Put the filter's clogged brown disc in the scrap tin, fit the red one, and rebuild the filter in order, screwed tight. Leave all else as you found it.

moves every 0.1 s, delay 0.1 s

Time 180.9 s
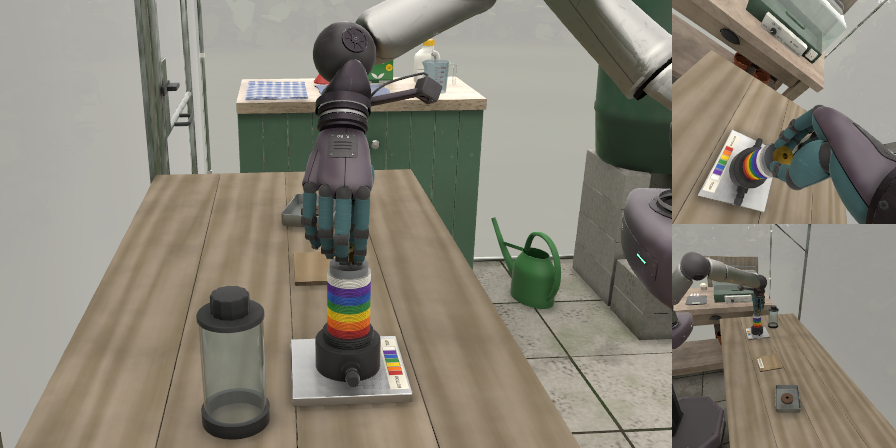C520 R509582452501600501473501404019t515528624i521561626m503564625r488556622l472558609e580492525

R499500499500561501500
R499499500500548501500
R499499501500539501500e524475436
R500499501500535501500
R500499501500533501500e518488443
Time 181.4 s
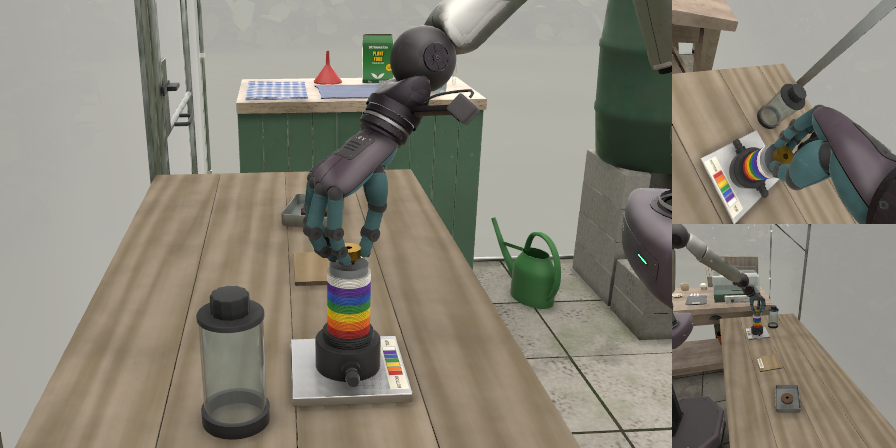C520 R508582451501600500412501452019t515528624i521560626m503564625r488556622l472558609e594475495

R500499501500533501500e516493447
R500499501501533500500
R500499501501534500500
R500499501501535500500
R499499502501543501500
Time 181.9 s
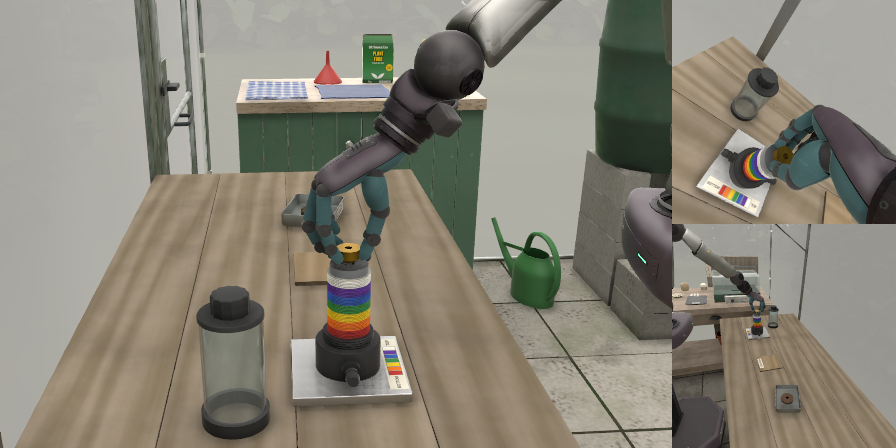C520 R507582451501600500400501505019t515529624i521560626m503564625r488556622l472558609e600474475

R499499503501554500500
R498498504501565500500
R499499504501572501500
R499498505501575501500e469531457
R500499505501576500500t501520494m501492497
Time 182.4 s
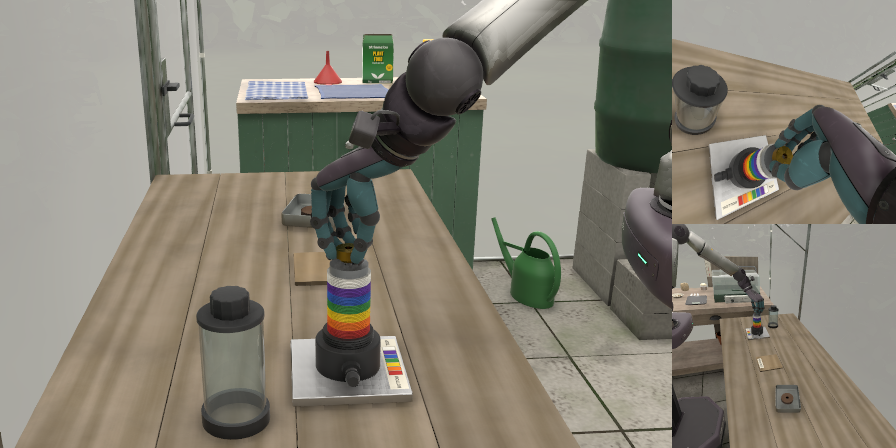C520 R506582452500600500435500576019t516528624i521560626m503564625r488556622l472558609e594482455

R501499505500576500500
R502499505500575500500
R503499504500575500500
R504499504499575499500
R504498503499560499500
